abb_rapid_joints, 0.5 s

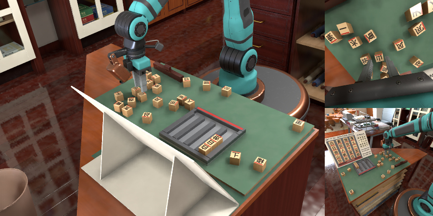R joints -13 2 117 0 61 11, 620 131 779, 0 0 -100, -3 100 0, 36. Camera 1037 1113 1430, -36 -73 -58, -86 51 -9
MoveAbsJ [-13.1,2.4,116.6,0.0,60.8,11.4], vmax, fine, tool0;
g_MoveTo 35.8;

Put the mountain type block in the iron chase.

MoveAbsJ [-13.2,3.6,118.1,0.0,58.2,11.4], vmax, fine, tool0;
